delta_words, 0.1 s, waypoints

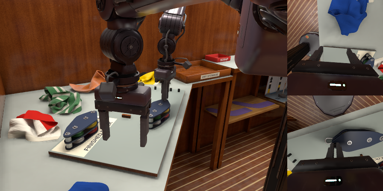R 89 333 828, 0 100 0, -46 0 -89, 7. L -43 269 420, 0 100 0, -96 0 28, 79. Base. Camera 416, 0 37 93, 100 0 0

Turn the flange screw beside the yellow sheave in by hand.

R down 1 cw 31 close 7 L right 0 tipnear 1 B500500500
